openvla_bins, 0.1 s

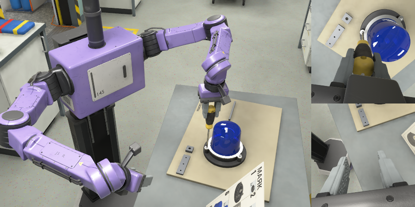R -46 216 1002, 38 17 91, 86 29 -41, 50. L 199 35 1230, 2 75 66, 99 -10 8, 32. Base. Camera 1864, -3 -79 -61

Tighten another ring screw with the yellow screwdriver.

128 128 128 128 128 128 136 128 128 129 127 97 104 0 128 128 128
